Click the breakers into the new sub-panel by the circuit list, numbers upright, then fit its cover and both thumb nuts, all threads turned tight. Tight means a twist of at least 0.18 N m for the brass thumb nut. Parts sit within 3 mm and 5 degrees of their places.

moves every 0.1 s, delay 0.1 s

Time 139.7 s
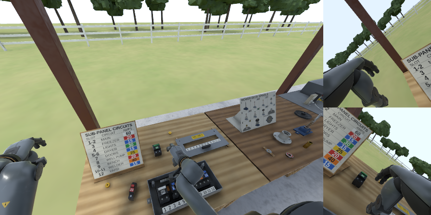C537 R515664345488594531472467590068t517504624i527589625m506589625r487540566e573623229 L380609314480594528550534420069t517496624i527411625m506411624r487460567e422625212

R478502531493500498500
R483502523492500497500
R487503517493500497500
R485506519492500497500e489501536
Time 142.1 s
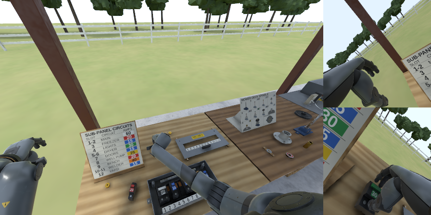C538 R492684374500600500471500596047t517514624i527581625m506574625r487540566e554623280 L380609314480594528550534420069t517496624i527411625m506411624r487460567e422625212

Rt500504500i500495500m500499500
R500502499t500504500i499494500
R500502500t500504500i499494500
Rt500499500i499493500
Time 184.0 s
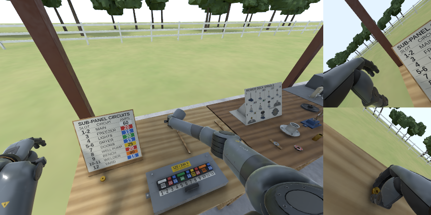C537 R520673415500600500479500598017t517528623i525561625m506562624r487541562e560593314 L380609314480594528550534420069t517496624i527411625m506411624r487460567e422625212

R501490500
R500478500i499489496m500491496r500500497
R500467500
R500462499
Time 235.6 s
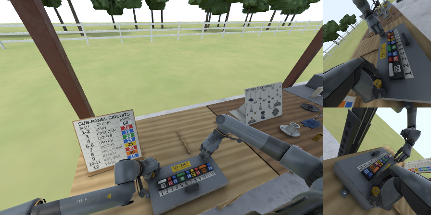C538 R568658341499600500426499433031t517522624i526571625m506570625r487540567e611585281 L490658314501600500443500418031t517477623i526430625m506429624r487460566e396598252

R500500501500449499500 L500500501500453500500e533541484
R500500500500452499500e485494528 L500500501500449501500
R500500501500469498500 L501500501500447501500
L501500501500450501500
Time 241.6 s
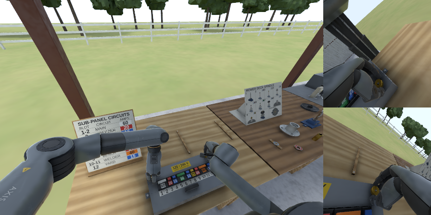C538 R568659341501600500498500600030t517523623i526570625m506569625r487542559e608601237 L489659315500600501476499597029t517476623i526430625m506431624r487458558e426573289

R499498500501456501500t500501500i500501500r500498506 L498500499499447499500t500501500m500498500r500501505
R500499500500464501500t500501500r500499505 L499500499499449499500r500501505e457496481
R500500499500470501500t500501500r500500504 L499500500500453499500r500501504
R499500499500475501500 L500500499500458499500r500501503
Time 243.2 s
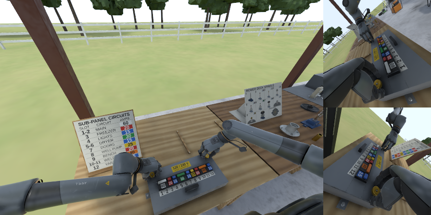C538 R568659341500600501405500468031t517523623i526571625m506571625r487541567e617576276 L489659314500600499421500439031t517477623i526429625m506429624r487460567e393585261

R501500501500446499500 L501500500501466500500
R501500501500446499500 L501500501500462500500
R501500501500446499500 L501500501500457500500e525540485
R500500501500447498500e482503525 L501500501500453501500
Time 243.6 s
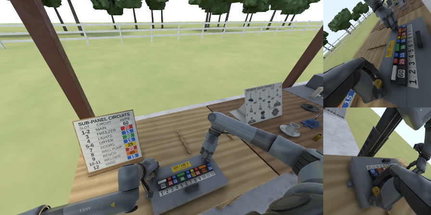C538 R568659341499600500449500414031t517523623i526571625m506571625r487541567e610582286 L489659315501600499458500409031t517477623i526429625m506429624r487460567e397598253

R500500501501447498500e486493524 L501500501501450501500
R500500501501450499500e490483523 L501500500500448501500
R501500500500468499500 L502500500500448500500
L502500500500452501500
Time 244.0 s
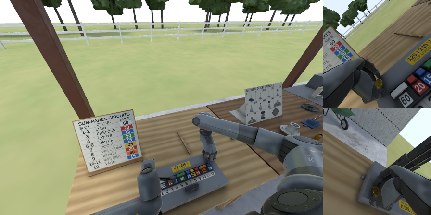C538 R568658342499600500520500402031t517523623i526571625m506571625r487541567e604579296 L490658315501600500531499405031t517477623i526429625m506429624r487460567e413614249

L502500500500470501500
L502500500500489501500
hold
R498500500
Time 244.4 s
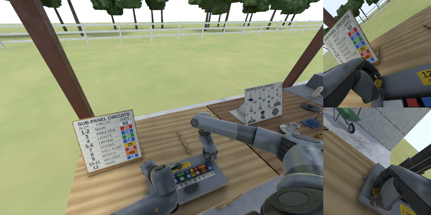C538 R568658341500600500524500403031t517523623i526571625m506571625r487541567e603578297 L490658315500600500563500423031t517477623i526429625m506429624r487460567e428620248

hold
hold
L502499500
hold
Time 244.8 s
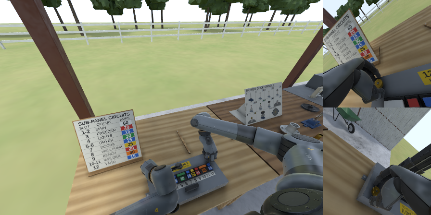C538 R568658342500600500524500403031t517523623i526571625m506571625r487541567e603578297 L490658315500600500563500422031t517477623i526429625m506429624r487460567e429620248

hold
L500500500
hold
hold
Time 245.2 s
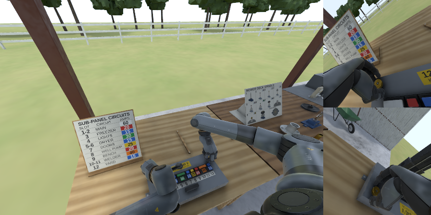C538 R568658342500600500524500403031t517523623i526571625m506571625r487541567e604578297 L490658315500600500563500422031t517477623i526429625m506429624r487460567e429620248

hold
Re499511495
Re498520490
Re497524488
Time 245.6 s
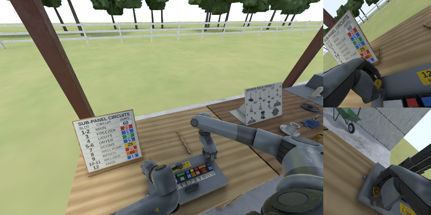C538 R568658342500600500524500403031t517523623i526571625m506571625r487541567e603580296 L490658315500600500563500422031t517477623i526429625m506429624r487460567e429620248

Re495524489
Re495518492
hold
hold
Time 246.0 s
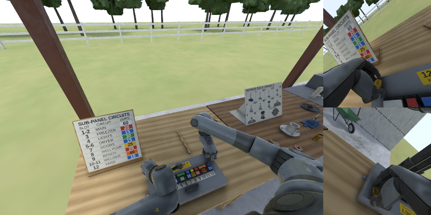C538 R568659341500600500524500403031t517523623i526571625m506571625r487541567e601590292 L490658315500600500563500422031t517477623i526429625m506429624r487460567e429620248

hold
R500501500t500505500i499493500m500494500 L500501500500501500500t500496500i500505500m500505500
R500501500500502500500e502496502 L500502500500502500500
R500501500500506500500i499493499e503491504 L500501499500506500500t499496500i500505500m500505500e491497503
R500500500500513500500t500504500i499493499m500494499e504490503 L500500499500513500500t499497500i500505500m500499500
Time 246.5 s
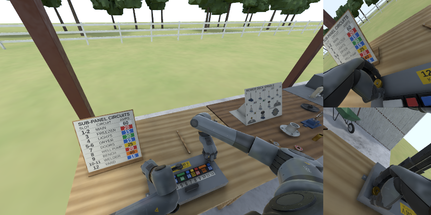C538 R568659342500600500523500403024t517526623i525566625m506566625r487541567e602589292 L490658315500600500562500421025t517475623i525433625m506433625r487460567e429620248

R500500500500529500500i500498499m500499499 L500500500500528500500t500497500i500501500m500499500
R500500500500544500500t500499500m500499500 L500500499500543500500t500497501
R500500499500552501500t501506498i500496499m500495498r500500499 L500500498500551500500t500496500i500499500e447471503
R500500499500554501500t502514496i499492498m500491497r500500497 L499499499500552500500t500496500
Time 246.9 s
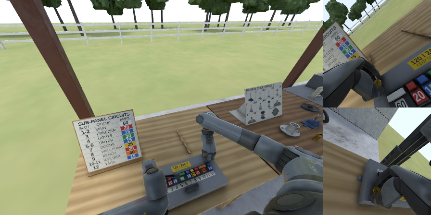C538 R568659341501600500482500402020t516528624i525564625m506566625r487541567e604587291 L490659315500600500527500404022t517471624i525435625m506432625r487460567e416615249

R500500500500553500500t502519494i499490497m500490496e520493473 L499499499500551500500t500498500i500502500m500501500
R500500500500553500500r500500497 L499499500500549500500t500492498i500505499m500504499r500500499
R500500500500553501500i499490497m500489496r500500497 L499500500500544499500t501485495i499508498m500508497r500500497e473456518
R500500501501553501500 L499500501500540499500t502480493i499509497m500510496
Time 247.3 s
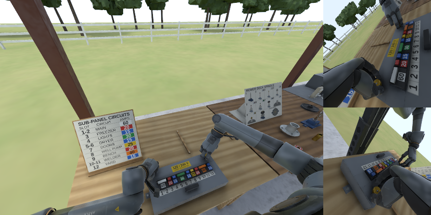C537 R568659341501600500412500453017t517530623i525562624m506564625r487541563e615584275 L490659314499600500446500416018t517469624i525437625m506433625r487460566e395595255

R500500501501550500500r500500497 L499499502499536499500t501482494r500500497
R501500501500546500500r500500497 L499499502499532500500t501482494i499507498m500510497r500500497
R501500502500541500500 L500499502500530500500r500500497
R501500502501537500500r500501497 L500499502500528500500r500500497
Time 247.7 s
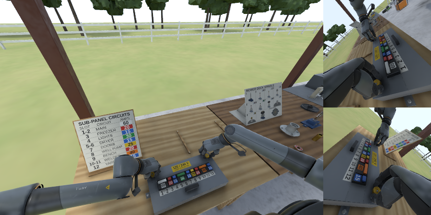C537 R568659341500600499403500523017t517530623i525562624m506564625r487541559e621578260 L490659314500600500412500453015t518468623i525439624m506433624r487460562e394576267

R501500501501534500500 L501500502500527500500r500500497
R501500501501533500500 L500500503500526500500e521459530
R502500501500533499500r500501499e496518471 L500500504500524500500e517481519
R502500501500535499500 L501500503500524500500t499481494r500499498e511501509
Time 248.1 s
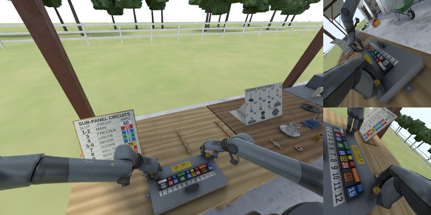C537 R568659341500600500427500568017t517530623i525562625m506564625r487542557e622579250 L489659314500600500400500490015t519468623i525439624m506434624r487460559e400562278

R502500501501538499500 L501499503500524500500
R502500501501541499500 L501500503500524500500
R502500501500547499500 L502500503500529501500r500498499
R502500501500551499500 L503500503500535501500
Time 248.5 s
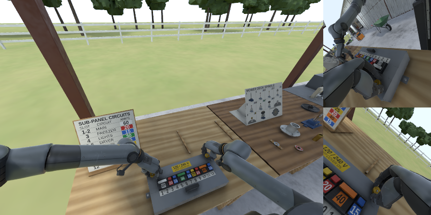C537 R568659341499600500476500597017t517530623i525563625m506564625r486542556e608602235 L489659315500600500403500526015t518468624i525439624m506434624r487459557e405567280

R503500501500553499500 L503500503500542500500e531513516
R502500501499550499500 L503500503500547500500
R502500500499532500500 L504500503500551500500
L505500502500552501500e547504518
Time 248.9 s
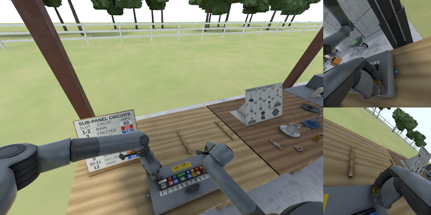C538 R568659341500600500547500588017t518529623i525562625m506564625r486542556e587619234 L489659315501600500438500578015t518468624i525439624m506434624r486457556e419572286

L506500501500552501500e547498516
R502500499500500499500 L506500500500549501500e542498512
L505500499500531501500t498481493
L505500498500512500500
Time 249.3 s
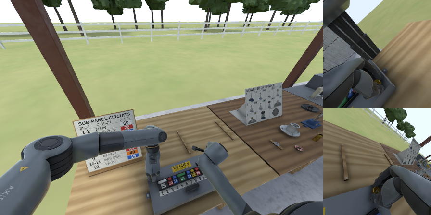C538 R567659341500600501551499586017t518529623i525562624m506563625r486542556e585620235 L488659316500600500504500600015t518468624i525438624m506434624r486457556e434571291

L505500498
hold
hold
Le499512496
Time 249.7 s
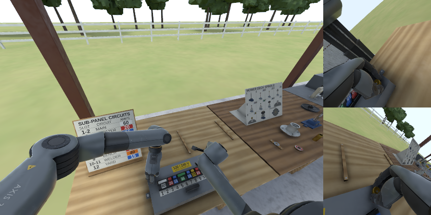C538 R568659341500600501551499586017t518529623i525562624m506563625r486542556e586620235 L488659316500600500509500600015t518467624i525438624m506434625r486457556e434571291

Le496523492
Le496527490
Le498528489
Rt500518495i499491497m500491496 Le500524490
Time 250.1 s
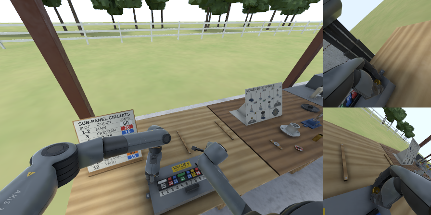C538 R568659341500600501551499586017t518529623i525562624m506563625r486542556e586620234 L488659316501600500509500600015t518467624i525438624m506434625r486457556e432578288

hold
L505500498
hold
hold
R502499499499498500500t500510498i500495499m500495498 L505499498500499500500t499490497i500504499m500505498
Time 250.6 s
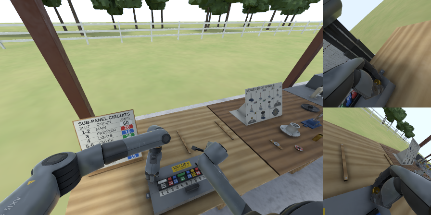C538 R567659341500600501551499586017t517529623i525562624m506563625r486542556e586620235 L488659316501600500509500600015t518467623i525438624m506433625r486457556e432584286

R502498499499496500500t500501500i500499500m500499500 L505498498500498500500t500499500i500501500m500501500
R502498499500493500500t500499500i500501500m500501500 L505498498500494500500t500501500i500499500m500499500
R502499498500487500500t500499500i500501500m500502500 L505499498500488500500t500501500i500498500m500499500
R501500498500470500500t500499499i500502499m500503499 L504499498500471500500t499501500i500498500m500498500
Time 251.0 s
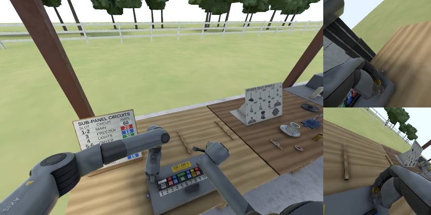C538 R568658341500600500542500591021t518526624i525564625m506564625r486542556e588618234 L489659316500600500499500600020t518470624i525436625m506432625r486457556e430584285

R501500499500453500500t500498500i500502500m500503500e552461497 L503499498500455500500t499502500i500498500m500497500
R500500499500447500500t500495500i501506500m500506500r500499503 L501500498500447499500t499506499i500495499m500495500r500501503
R499500498500448501500t499496500i501507500r500499505 L500500499500446499500t499507499i501494500m500497500r500502506
R498499499500453501500t499498500m500503500r500500506 L498500499499447499500m500497500r500503507
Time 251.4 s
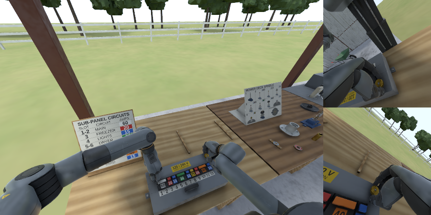C538 R568659341501600500473500596031t517523624i526570625m506570625r487541559e610599236 L489659315500600500433499574030t517476624i526431624m506428625r487458559e414590276

R498499500500458501500i500502500r500499506 L499499499500449499500t500502500i500499500m500501500r500501506
R499500500500462500500t500501500i500499500r500499505 L500500498500453499500t500499500r500500504e468507468
R500500500500465500500 L500500499500457499500r500500503
R501500500499467500500r500500502e506468535 L501500499500459500500
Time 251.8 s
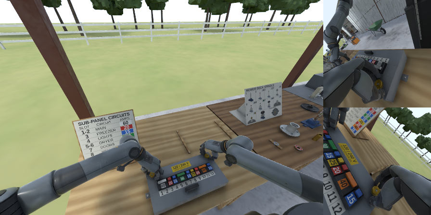C538 R568659341501600500425500566032t517523624i526571625m506571625r487540566e623574253 L489658315500600500401500512032t517478623i526429624m506429625r487460566e401593263

R502499500499468500500r500500501 L501500499500460500500r500500501
R500499499500467501500 L501500499501460500500e496524466
R499499499500466501500 L501500499501459500500
R500499499500462501500 L502500499501456500500
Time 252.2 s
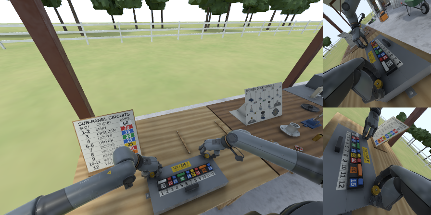C538 R568659341501600501403500523031t517523624i526571625m506571625r487540566e621575263 L490658315500600499412500453032t517477623i526430624m506429625r487460567e398602249

R500500500499457500500 L501500500501457500500
R500500501499452500500 L500500501501472500500
R500500501500448500500
R500500501500446499500
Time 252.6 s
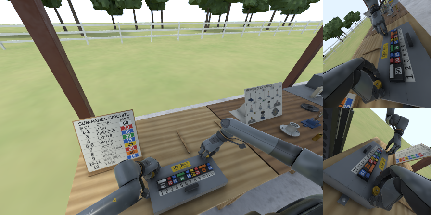C537 R568659341499600501411500455031t517523624i526571625m506571625r487540566e614582276 L490658315501600500438501422032t517477623i526430624m506429625r487460567e404613239

R499500501500445499500 L499501500500500501500
R499499501500445499500
R500499501500449499500
R501500500500468498500
